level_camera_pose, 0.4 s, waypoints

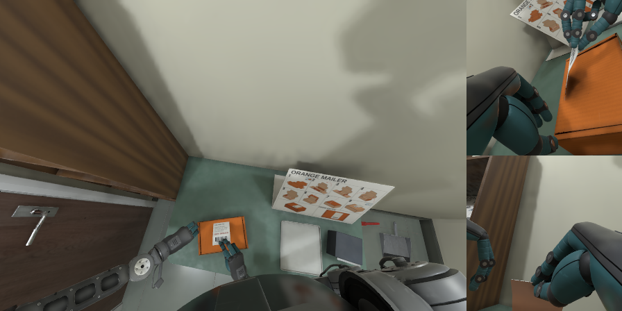R -45 741 -108, -53 45 72, 10 -81 58, 0, tips 15 40 124, 24 49 125, 6 52 125, -10 43 55. L -182 765 -69, 13 97 22, -82 24 -53, 20, tips 15 -29 124, 21 -64 125, 4 -65 125, -12 -65 122. Base. Head -12 69. Camera 1713, 0 93 36, 100 0 0
R489685223447545572510419558000t500500500i500500500m500500500r500500500 L454691233513597522418524447020t500500500i500500500m500500500r500500500 B500500500 E500500

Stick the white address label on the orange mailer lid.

R489689221447545572510419558000t503514495i498495498m499493497 L460692234515597520421524444021m500499500
